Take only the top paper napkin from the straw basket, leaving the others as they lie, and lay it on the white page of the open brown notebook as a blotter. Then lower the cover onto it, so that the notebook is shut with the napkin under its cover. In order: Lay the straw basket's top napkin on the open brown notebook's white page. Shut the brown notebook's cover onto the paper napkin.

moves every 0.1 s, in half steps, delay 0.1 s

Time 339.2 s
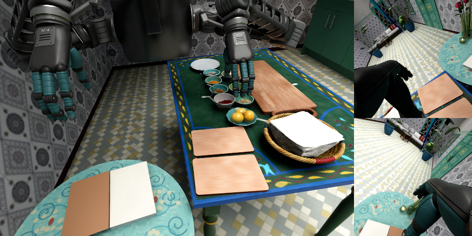C538 R443547337500600500506500400096t515488623i521606624m504606625r487607622e375541406 L535568377500600499494501600096t515512623i521394624m504394625r487393622e603559448

hold
Lm500502500
Li498500500m500519499r500511501
Li496500500m500544485r500542494
Li495500500m501554462r502563467
Lm502540457r503550448
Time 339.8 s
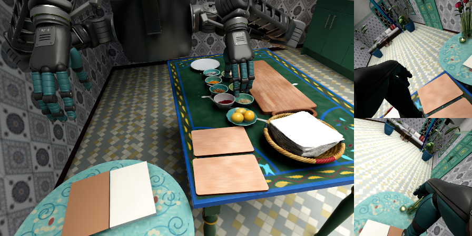C538 R443547337500600500506500400096t515488623i521606624m504606625r487607622e375541406 L535568377500600499494501600085t515512623i518395624m504429617r487424620e603559448

Li498500500m502517470r502522457
Lm501504488r501502477
Lm500501494r500500492
Lm500500495r500499496
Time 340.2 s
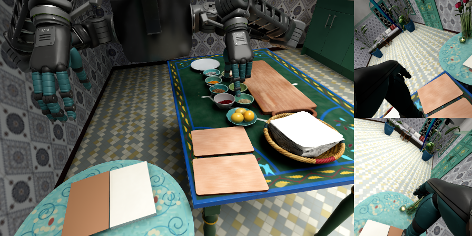C538 R443547337500600500506500400096t515488623i521606624m504606625r487607622e375541406 L535568377500600499494501600072t515512623i515395624m506457578r490460568e603559448

Rm500498500 Lr500500499
Ri498500500m500481499r500489501
Ri496500500m500456485r500458494
Ri495500500m502445462r502437467
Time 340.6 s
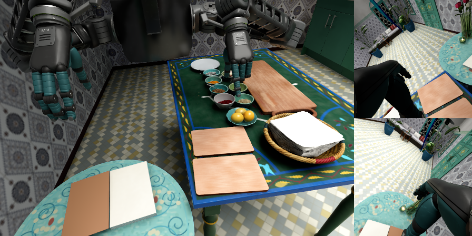C538 R443547337500600500506500400091t515488623i519605624m504583622r487589622e375541406 L535568377500600499494501600072t515512623i515394624m506457574r490460566e603559448

Rm502460457r503451448
Ri498500500m502484470r502479458
Rr501497480
Rm500499494r500499493
